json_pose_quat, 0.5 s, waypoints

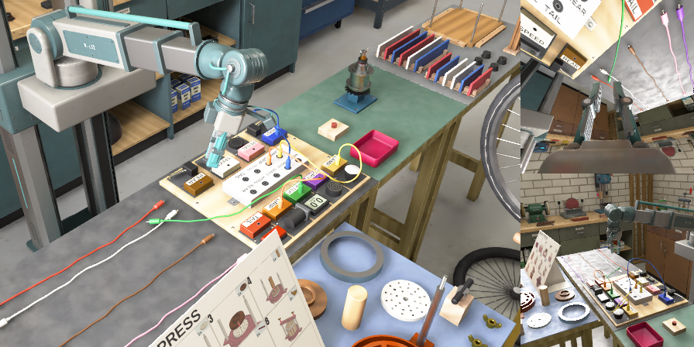R 650 -37 180, -16 -25 -96, 77 -64 4, 20. Camera 1369 -743 960, -49 60 -63, 75 66 5
{"arm": {"position": [0.650, -0.037, 0.180], "rotation": [0.081, 0.896, 0.419, -0.125], "gripper": 0.020}}

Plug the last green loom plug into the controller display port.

{"arm": {"position": [0.593, -0.128, 0.048], "rotation": [0.190, 0.813, 0.413, -0.365], "gripper": 0.019}}
